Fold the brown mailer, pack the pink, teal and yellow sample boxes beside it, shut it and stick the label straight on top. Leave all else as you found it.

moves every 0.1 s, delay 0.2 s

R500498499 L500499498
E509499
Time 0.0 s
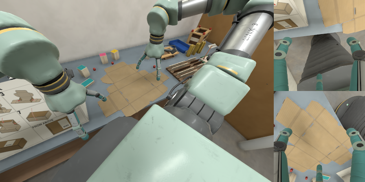C552 R522582357500600500434500425142t500418647i571541647m429541647e586505333 L454578287500600500566500576142t500582647i571459647m429459647e396518247 E451551

E533496
R500499498 L500499499 E567492
E601488
E626484
E637483
E631484
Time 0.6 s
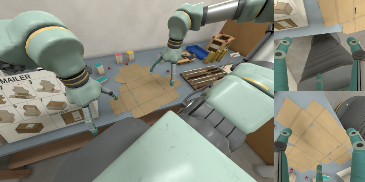C549 R564583342500600500412500452142t500418647i571541647m429541647e615506297 L475578299500600500588500548142t500582647i571459647m429459647e407519282 E471549

E609487
E575491
hold
hold
hold
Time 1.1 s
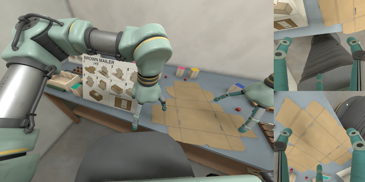C545 R610584295500600500400500502142t500418647i571541647m429541647e633507231 L512580302500600500600500499142t500582647i571459647m429459647e445520321 E501545

hold
hold
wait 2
B499497499
B496490496
B492480492
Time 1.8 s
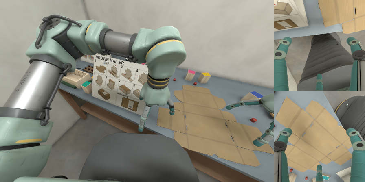C545 R613584291500600500400500505142t500418647i571541647m429541647e633507226 L515580301500600500600500495142t500582647i571459647m429459647e448520322 E503545

B489470487
B485460484
B482452481
B479446478
R501499498 B478443476
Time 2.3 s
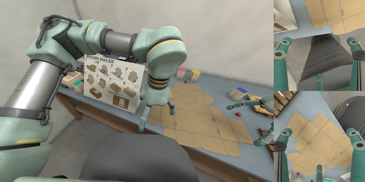C545 R613584291500600500400500505142t500418647i571541647m429541647e631507227 L515580301500600500600500495142t500582647i571459647m429459647e446520323 E503545

B476440475
B476439475
B476440475
B478442476
B480447478
